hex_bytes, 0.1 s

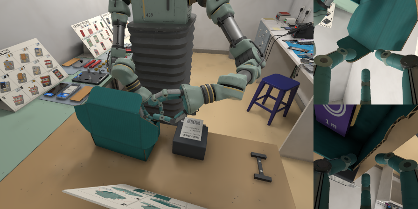R -35 487 536, 44 86 -24, 37 7 93, 40, tips 0 -27 147, 24 14 147, -25 15 146. L -20 329 416, -98 21 -8, 21 72 -67, 41, tips 0 28 147, 24 -14 147, -25 -15 147. Base. Camera 555, -3 61 79, 100 4 0

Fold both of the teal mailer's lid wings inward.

7E07EE73A80A802811C5880080F8017F17FB80081C7F68008028127D477183182AC488008008007F08097FA81080A7FA800800800
